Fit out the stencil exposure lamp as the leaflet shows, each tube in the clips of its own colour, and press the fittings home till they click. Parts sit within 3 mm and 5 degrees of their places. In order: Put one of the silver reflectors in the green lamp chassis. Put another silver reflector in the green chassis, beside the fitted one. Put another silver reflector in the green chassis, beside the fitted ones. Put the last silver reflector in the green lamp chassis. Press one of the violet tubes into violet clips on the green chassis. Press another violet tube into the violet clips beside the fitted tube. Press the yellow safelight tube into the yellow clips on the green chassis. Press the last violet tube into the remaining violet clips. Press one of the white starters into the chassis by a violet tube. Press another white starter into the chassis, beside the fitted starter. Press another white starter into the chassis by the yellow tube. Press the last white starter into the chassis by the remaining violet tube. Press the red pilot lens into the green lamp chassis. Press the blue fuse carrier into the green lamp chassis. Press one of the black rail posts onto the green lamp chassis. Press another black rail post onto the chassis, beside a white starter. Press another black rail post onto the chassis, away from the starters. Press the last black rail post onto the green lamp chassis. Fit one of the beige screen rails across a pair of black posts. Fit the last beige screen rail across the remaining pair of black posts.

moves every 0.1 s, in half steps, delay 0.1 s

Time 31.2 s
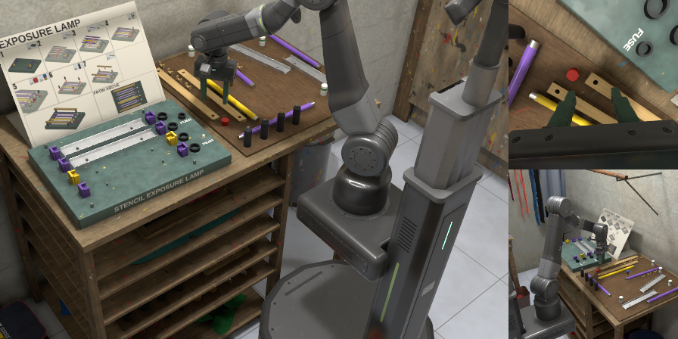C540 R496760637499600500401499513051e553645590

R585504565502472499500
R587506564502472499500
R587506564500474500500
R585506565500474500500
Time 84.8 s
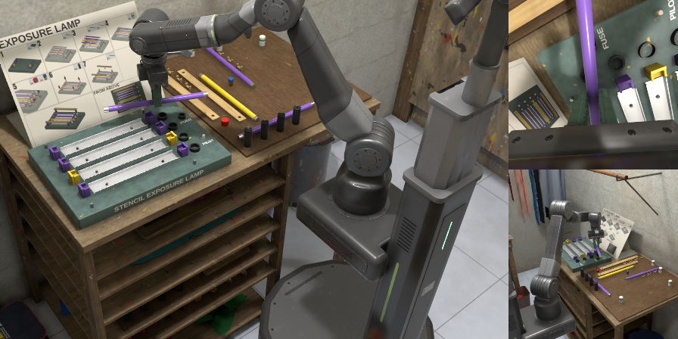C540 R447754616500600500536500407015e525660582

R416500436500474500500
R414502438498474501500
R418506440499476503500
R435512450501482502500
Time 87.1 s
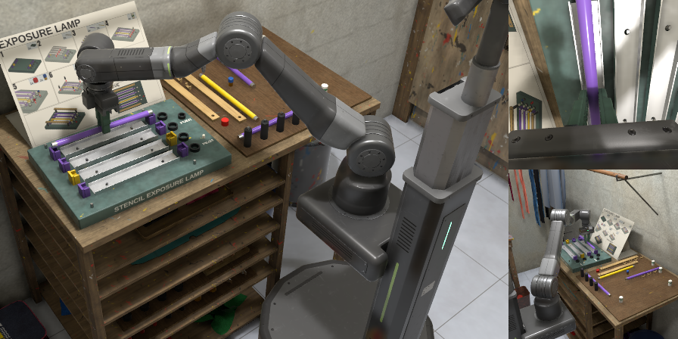C540 R420760596498600499559500419015e507676575

R507506503502500499500
R504512502502500496500
R503518501502500496500
R503522501
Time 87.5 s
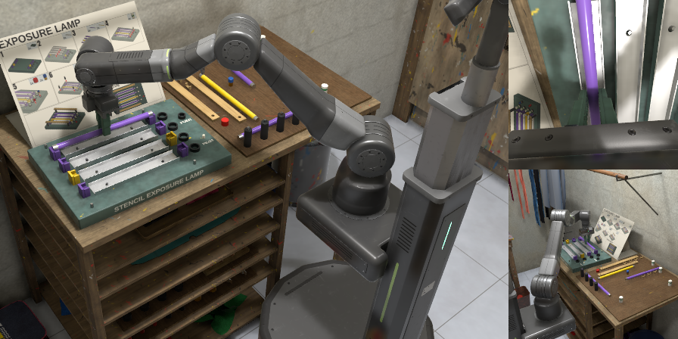C540 R419763596500600500559500420015e506678574

R503518498
R504522499
hold
R504520499
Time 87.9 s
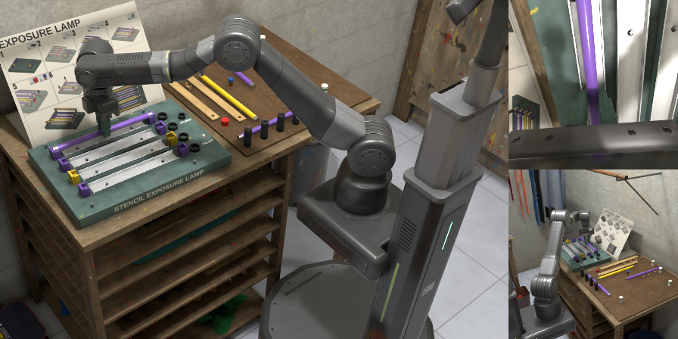C540 R419763596499600500559501420015e506678574

R504508499
R504496499
R504492499
hold
hold
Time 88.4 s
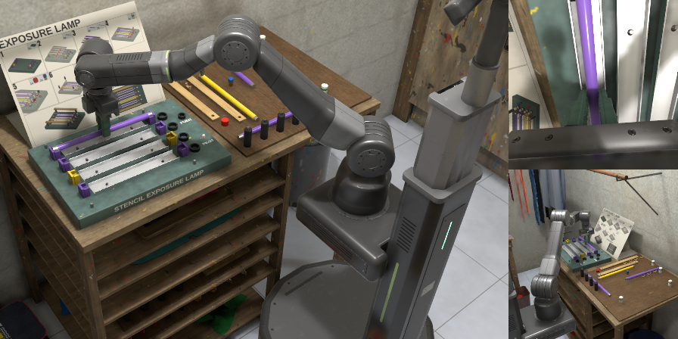C540 R419763596499600500559501420015e506678574

R504496499500500500500
hold
hold
hold
R504496499500500500512
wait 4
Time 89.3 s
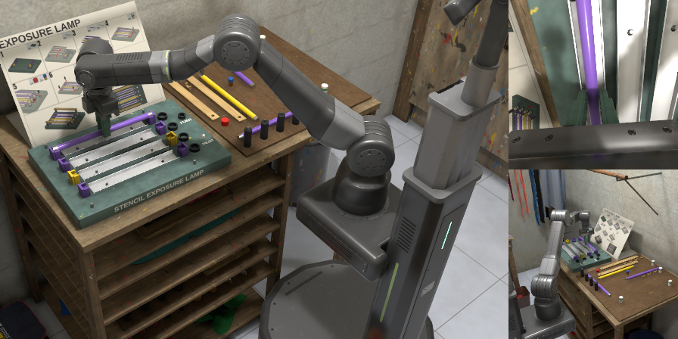C540 R420763596499600500559501420027e507677574

hold
hold
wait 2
R508474502499500498503
R521452505
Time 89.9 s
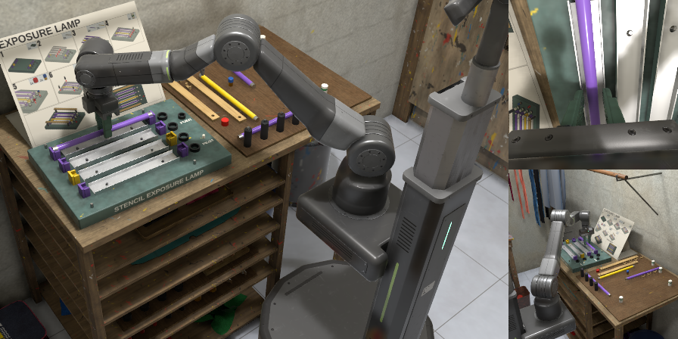C540 R420761596500600500559500420027e507677574

R551458518
R583478530
R598490537
R601496535500498500500
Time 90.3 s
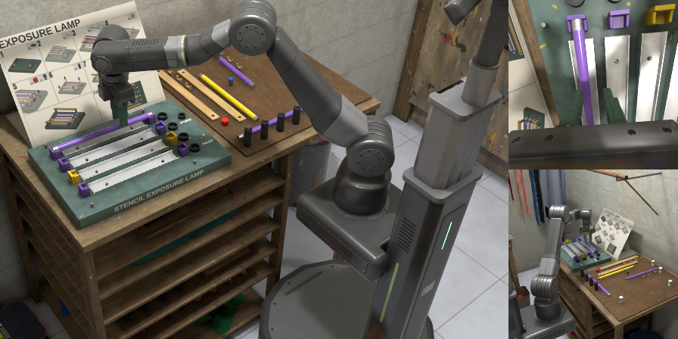C540 R435755602500600500559500420030e519664577

R601498535
R600496536
R600496536
R600498536
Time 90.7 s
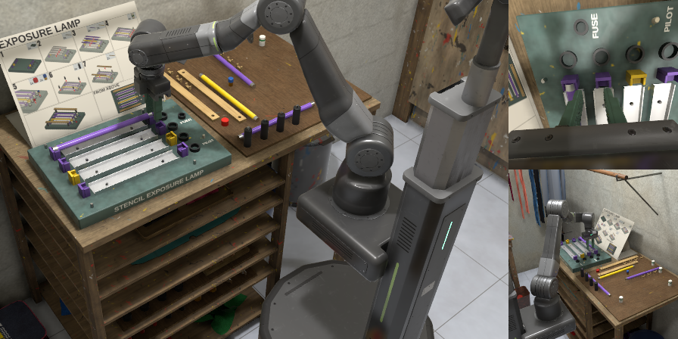C540 R457755610500600500560500420030e533653580

R601498535500498500500
R601498535
R598498535
R598498535
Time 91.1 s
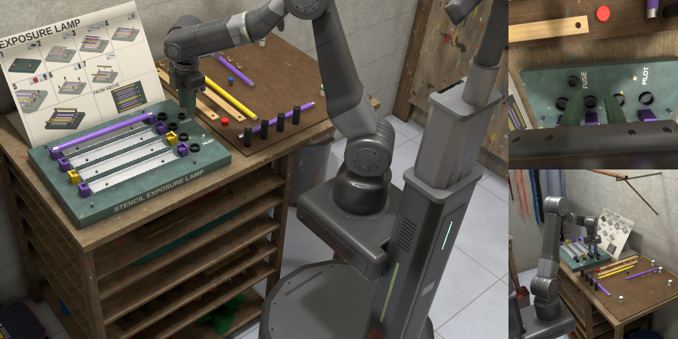C540 R478755618499600499561500421030e547646582

R600498536
R600498536502498499500
R600498536
R600498536
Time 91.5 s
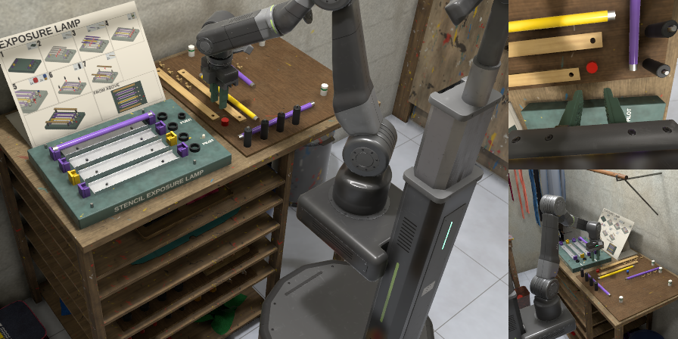C540 R500755626500600500562500421030e560641582

R598498535
R598500535
R600500536
R600498536
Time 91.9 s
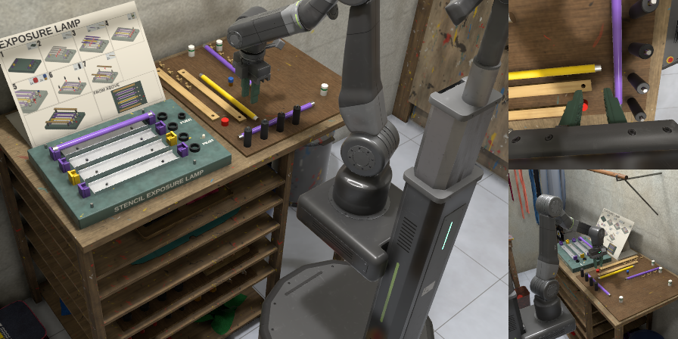C540 R521755633499600500562500421030e572638582

R597498536502498499500
R597500536
R598504535
R593512534
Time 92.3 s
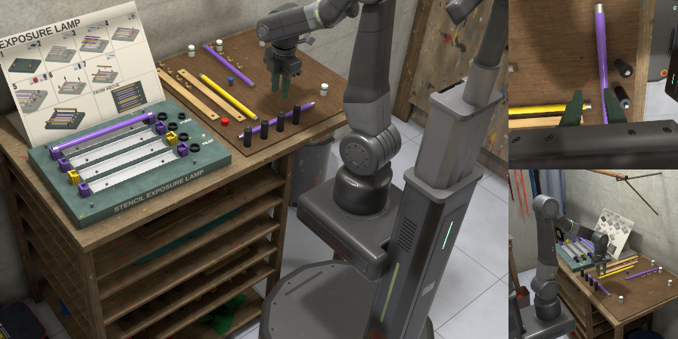C540 R543755641499600500562500422030e580637581

R568528526
R542540515
R517530508
hold
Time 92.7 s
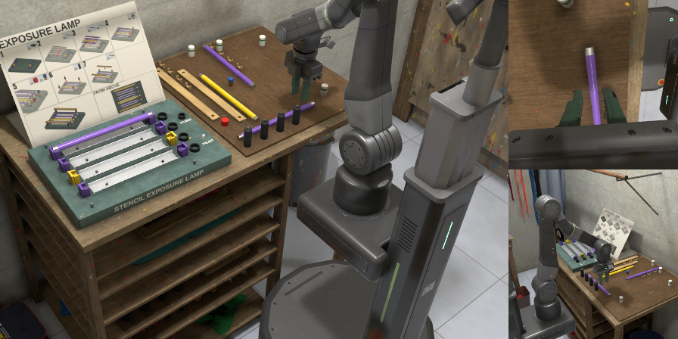C540 R553762645500600500562500422030e579638585

R500500500
hold
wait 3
R497502499
hold
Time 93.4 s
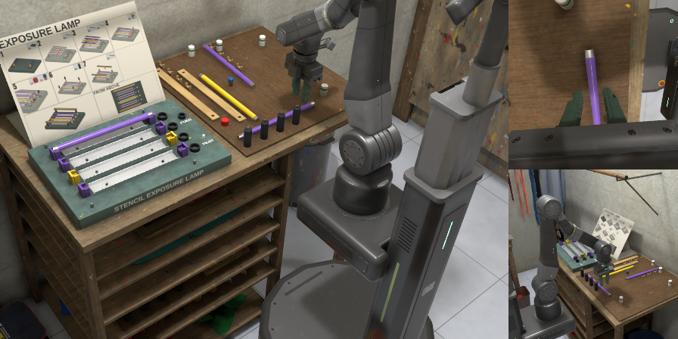C540 R553762645500600500562500422030e579638585

hold
hold
R492474491500498500500
R478454481
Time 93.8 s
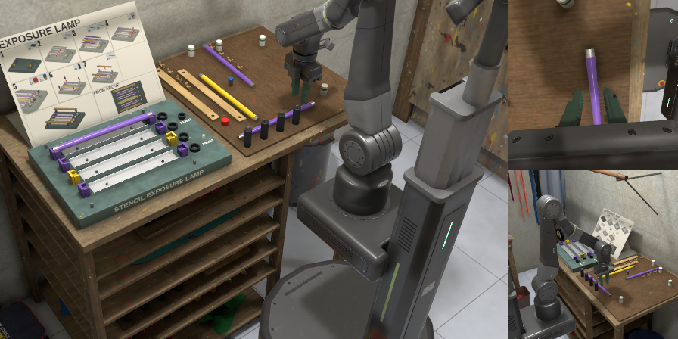C540 R553762645500600500562500422030e580637584

R452466458
R432498442
R444546453
R469582473
